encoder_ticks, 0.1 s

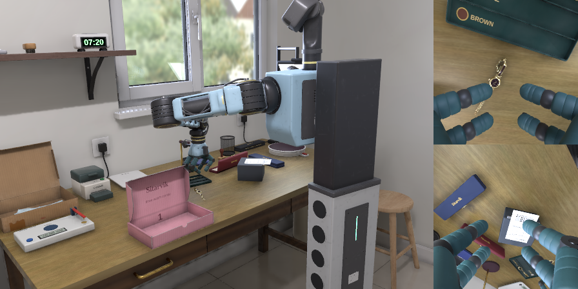R joints 70 61 -62 126 -97 92 91, 423 -181 241, 17 14 -97, -87 50 -8, 39, tips 19 -28 131, 19 27 131, -19 28 131, -19 -28 131. L joints 76 55 -96 106 -103 75 -20, 448 229 76, 1 0 -100, 30 -95 0, 26, tips 19 21 109, 19 -21 109, -19 -21 109, -19 21 109. Torso joints 688. Base. Camera -914 927 584, 84 -48 -25, -51 -86 -3
2846,2737,1338,3479,944,3092,3087,39,19,-28,131,19,27,131,-19,28,131,-19,-28,131,2910,2674,960,3249,872,2905,1820,26,19,21,109,19,-21,109,-19,-21,109,-19,21,109,688,0,0,2048

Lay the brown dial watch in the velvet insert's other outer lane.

2846,2736,1338,3479,943,3093,3087,40,19,-28,131,19,28,131,-19,28,131,-19,-28,131,2895,2765,930,3367,833,2884,1641,26,19,21,109,19,-21,109,-19,-21,109,-19,22,110,688,0,0,2048
